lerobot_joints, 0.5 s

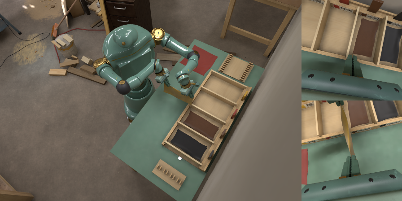R joints 116 -2 -97 110 100 -92 120, 403 117 1009, 44 20 -87, 41 -91 0, 2. L joints 81 32 -57 100 106 -142 131, 582 201 1008, 38 17 -91, 42 -91 0, 2. Torso joints 284. Base. Camera 1115 -326 2396, -43 17 -89, 52 85 -9
{"right_j1.pos": 115.5, "right_j2.pos": -2.3, "right_j3.pos": -96.7, "right_j4.pos": 109.9, "right_j5.pos": 100.2, "right_j6.pos": -92.2, "right_j7.pos": 119.5, "right_grip.pos": 2, "left_j1.pos": 80.5, "left_j2.pos": 31.6, "left_j3.pos": -57.5, "left_j4.pos": 100.1, "left_j5.pos": 105.6, "left_j6.pos": -141.6, "left_j7.pos": 130.8, "left_grip.pos": 2, "t1.pos": 284.4, "forward.pos": 0.0, "left.pos": 0.0, "turn_left.pos": 0.0}

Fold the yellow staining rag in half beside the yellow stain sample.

{"right_j1.pos": 115.6, "right_j2.pos": -2.4, "right_j3.pos": -96.7, "right_j4.pos": 109.9, "right_j5.pos": 100.3, "right_j6.pos": -92.2, "right_j7.pos": 119.6, "right_grip.pos": 1, "left_j1.pos": 80.5, "left_j2.pos": 31.7, "left_j3.pos": -57.5, "left_j4.pos": 100.2, "left_j5.pos": 105.6, "left_j6.pos": -141.6, "left_j7.pos": 130.8, "left_grip.pos": 0, "t1.pos": 284.4, "forward.pos": 4.0, "left.pos": 129.9, "turn_left.pos": 0.9}
